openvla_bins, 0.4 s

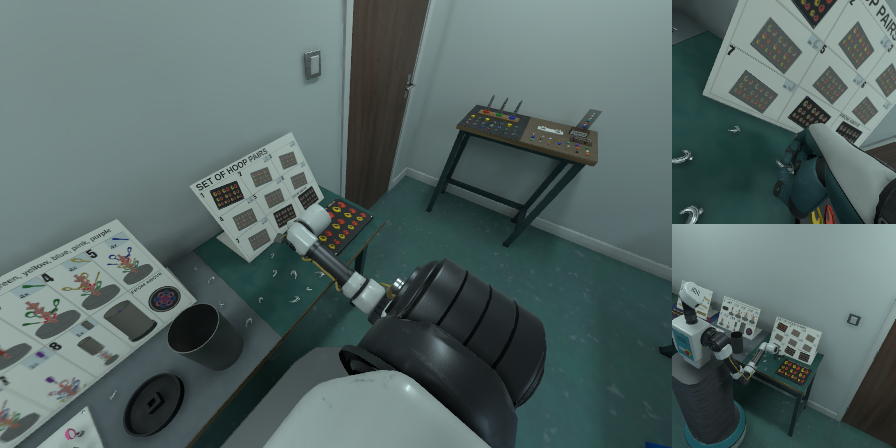R -134 67 803, -1 68 73, -60 -59 54, 0, tips 18 36 106, 19 55 108, 6 44 67, -10 41 60, -22 40 54. Base. Head -48 47. Camera 664, 0 -68 -74

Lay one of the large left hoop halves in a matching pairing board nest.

153 98 148 129 168 171 0 128 128 128 128 128 128 128 128 128 128 128 128 128 128 128 128 128 128 128 128
